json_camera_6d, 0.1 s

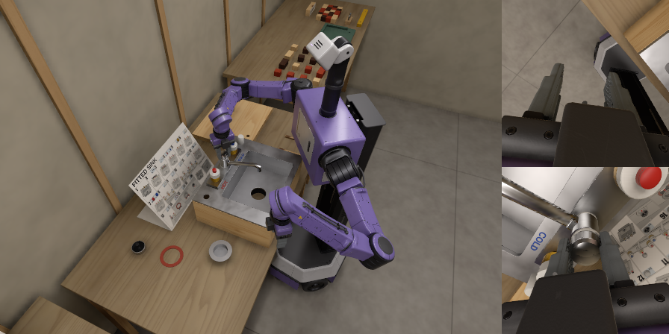R -120 -56 1450, 0 65 76, -90 32 -28, 34. L 94 236 1111, 0 65 76, -20 -74 64, 51. Base. Camera 1323, 0 -65 -76
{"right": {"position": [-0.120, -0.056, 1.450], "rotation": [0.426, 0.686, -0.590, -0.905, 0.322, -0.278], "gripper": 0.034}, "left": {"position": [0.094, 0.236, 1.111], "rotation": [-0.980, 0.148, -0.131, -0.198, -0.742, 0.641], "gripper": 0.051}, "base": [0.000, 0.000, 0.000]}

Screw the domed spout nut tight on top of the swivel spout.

{"right": {"position": [-0.120, -0.056, 1.449], "rotation": [-0.179, 0.746, -0.642, -0.984, -0.135, 0.117], "gripper": 0.025}, "left": {"position": [0.094, 0.237, 1.112], "rotation": [-0.980, 0.148, -0.132, -0.198, -0.742, 0.640], "gripper": 0.051}, "base": [0.000, 0.000, 0.000]}
